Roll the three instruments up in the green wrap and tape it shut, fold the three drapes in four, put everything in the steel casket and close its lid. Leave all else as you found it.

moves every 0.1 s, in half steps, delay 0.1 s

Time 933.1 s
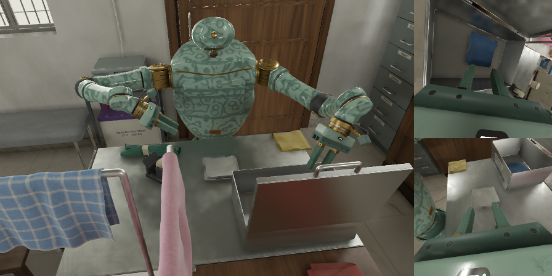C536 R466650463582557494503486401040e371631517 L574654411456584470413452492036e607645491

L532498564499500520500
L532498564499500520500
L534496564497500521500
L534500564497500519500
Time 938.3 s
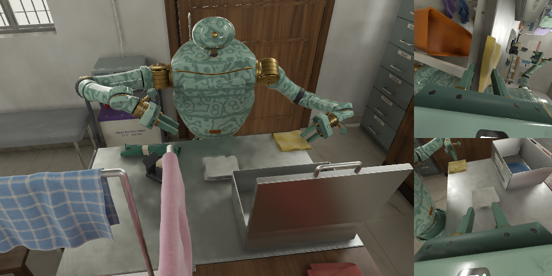C536 R466650463582557494503486401040e371631517 L599696506417544465454411496038e613686588

hold
hold
hold
hold
L500500502500500498495
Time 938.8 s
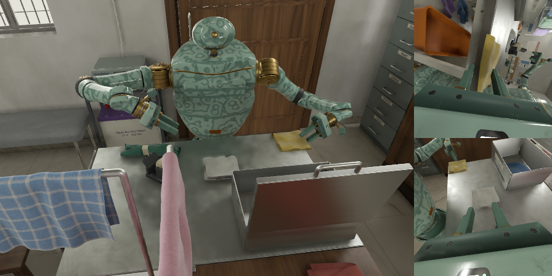C536 R466650463582557494503486401040e371631517 L598696506417543464455411496038e612686589

L500498502
L500498502498502500495
L500498500498502500500
L500498500500500500495
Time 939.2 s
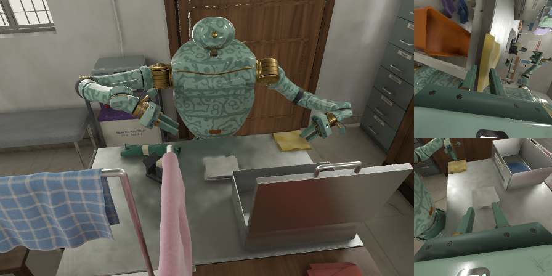C536 R466650463582557494503486401040e371631517 L598696506417543464455411497029e612686589

hold
L500500502500500500495
hold
L500500500500500500495
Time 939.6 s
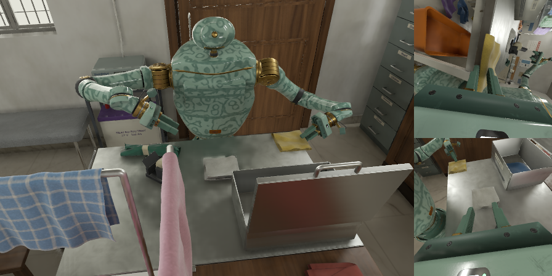C536 R466650463582557494503486401040e371631517 L598696506417544464455411497019e612686589

hold
L500498500500500500496
hold
hold
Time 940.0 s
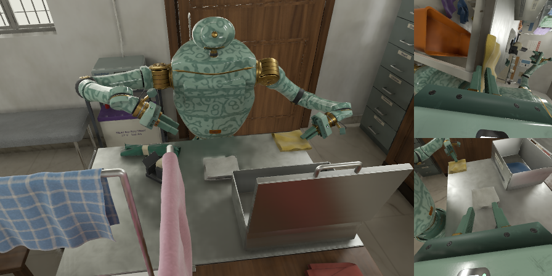C536 R466650463582557494503486401040e371631517 L598696506417544464455411497009e612686589

L500500502500500500497
hold
L500500500
hold
hold
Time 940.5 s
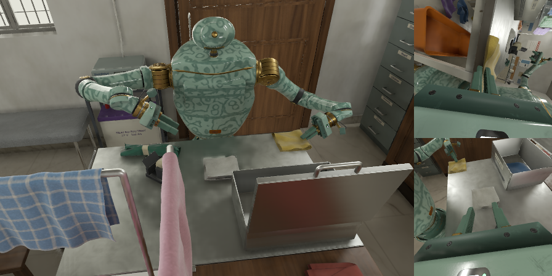C536 R466650463582557494503486401040e371631517 L598696506417543464455411497006e612686589

L500498502500500498497
hold
hold
hold
L496488501
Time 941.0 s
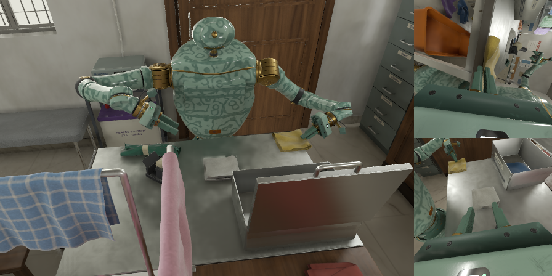C536 R466650463582557494503486401040e371631517 L598695506418544464454411497005e612686589

L492474499500500500504
L490466497
L490466499500500500500
L490466499
